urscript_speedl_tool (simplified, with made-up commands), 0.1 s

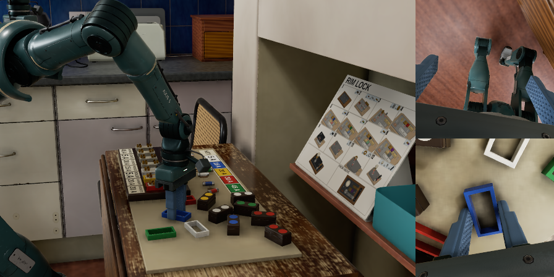R -70 519 1196, 0 100 0, -45 0 -89, 32. L -564 218 1680, 0 100 0, 80 0 -60, 110. Base. Camera 1294, 0 27 96, 100 -1 0

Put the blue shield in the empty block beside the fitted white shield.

right: speedl(in_tool([0.000, 0.000, -0.030, 0.00, 0.00, 0.00]), a=5)
right: rq_move(187)
left: speedl(in_tool([0.000, 0.000, 0.000, 0.00, 0.00, 0.00]), a=5)
left: rq_move(0)
set_base([0.000, 0.000, 0.00])
